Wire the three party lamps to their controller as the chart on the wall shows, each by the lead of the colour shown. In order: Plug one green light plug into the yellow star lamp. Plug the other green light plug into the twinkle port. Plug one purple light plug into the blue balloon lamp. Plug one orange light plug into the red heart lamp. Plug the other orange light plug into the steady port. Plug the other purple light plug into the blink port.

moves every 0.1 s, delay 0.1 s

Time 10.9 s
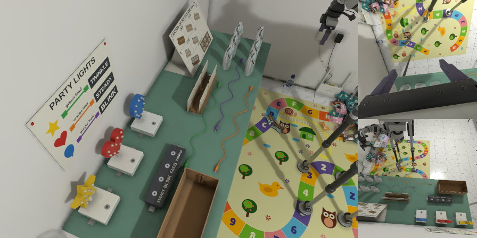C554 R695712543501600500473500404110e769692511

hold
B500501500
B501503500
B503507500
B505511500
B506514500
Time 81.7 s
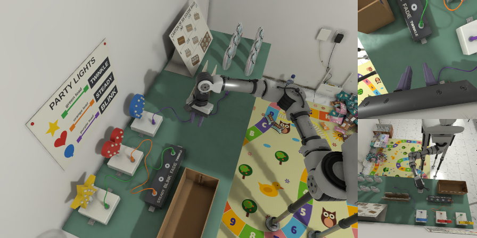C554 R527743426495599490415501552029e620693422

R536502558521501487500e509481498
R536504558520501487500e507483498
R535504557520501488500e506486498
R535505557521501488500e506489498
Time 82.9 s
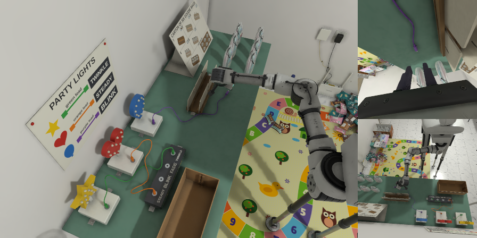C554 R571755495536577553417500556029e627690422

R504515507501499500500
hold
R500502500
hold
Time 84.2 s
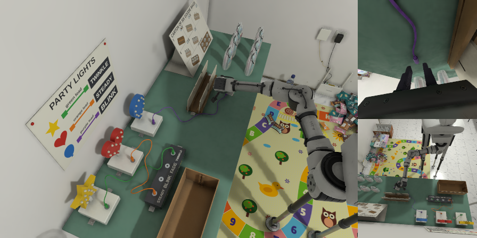C554 R574773500533577555414500551029e628699423

R500510500
R500507500
R500504500
R500504500
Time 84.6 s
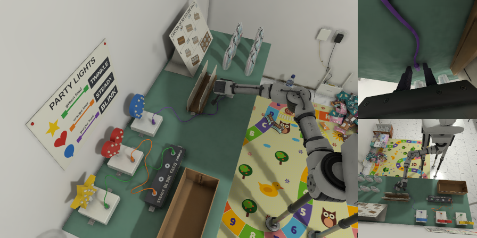C554 R574776500533577555414500551029e628701423

hold
hold
R500504500500500501471
hold
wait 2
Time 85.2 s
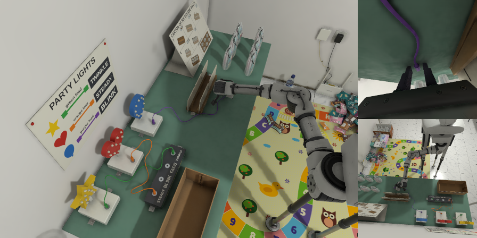C554 R574776500533576556414500551028e628701423

hold
hold
R499500501
R499493501
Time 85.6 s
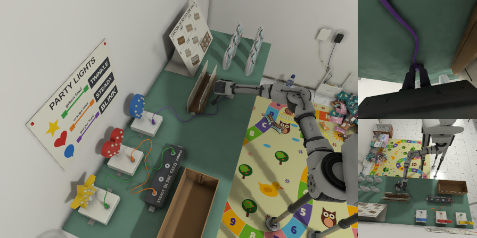C554 R575776500533576556414500551012e628701423

R499477501
R500457500e505474498
R498444495498498500500e507468497
R493437487496497501500e510464494
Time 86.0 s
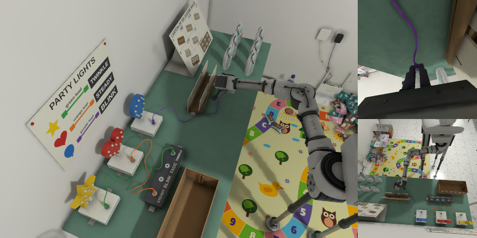C554 R574760500531577555413500550012e630692422

R485441474494495503500e511466493
R476452458492492504500e510470493
R470468446490490505500e510479494
R467480441487488506500e508488496
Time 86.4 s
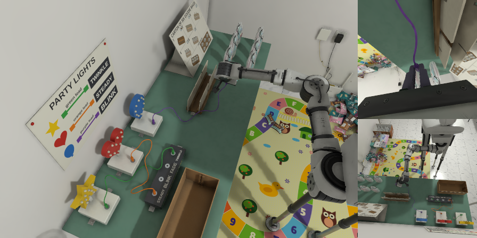C554 R567741486523583551409499542012e634681420

R465488440484487506500e503495498
R462492441482486506500e497500500
R458494443480486506500e487506503
R454495446479487506500e478510504
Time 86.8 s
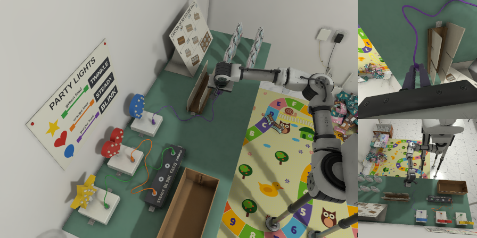C554 R552736461507594533403499524012e635678419

R450497450478490505500e466513504
R446498455477492504500e455517503
R442499460477494504500e447518500
R440500465477498503500
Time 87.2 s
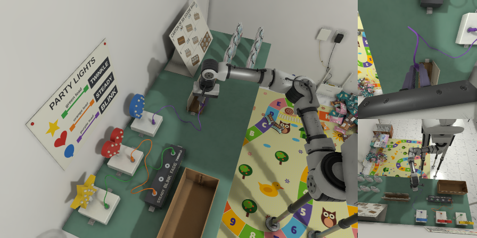C554 R526734439497600497401497510012e616685420

R439500468477502503500
R438501471478505504500
R439501470479508504500
R440501467479511504500
